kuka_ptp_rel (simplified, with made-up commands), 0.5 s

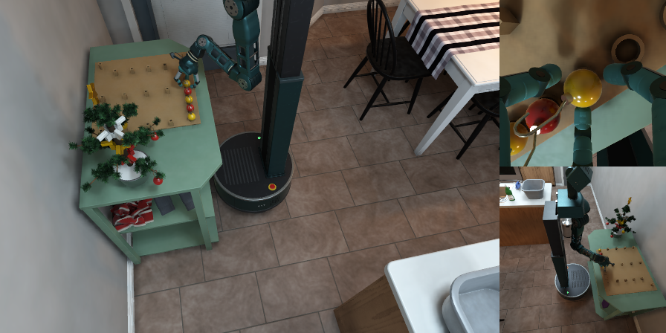R joints 50 -14 124 44 -84 111, 330 -152 858, 21 -7 -97, -91 -37 -17, 46, tips 0 -32 152, 27 16 153, -27 16 153. Torso joints 720. Base. Camera 288 1121 2048, -12 -52 -85, -98 20 2

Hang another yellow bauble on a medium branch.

PTP_REL {A1 14.27, A2 -5.86, A3 -4.86, A4 19.86, A5 7.03, A6 -10.64}
GRIP(45.6)
